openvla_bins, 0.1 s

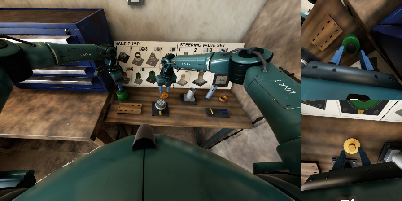R 91 -64 666, 0 64 77, 97 -19 16, 40. L -194 -89 616, 0 63 77, -55 -64 53, 48. Base. Head -3 51. Camera 529, 0 -63 -78

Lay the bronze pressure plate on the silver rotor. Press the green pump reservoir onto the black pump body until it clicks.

128 128 128 128 128 128 93 128 128 128 128 128 128 110 128 128 128 128 128
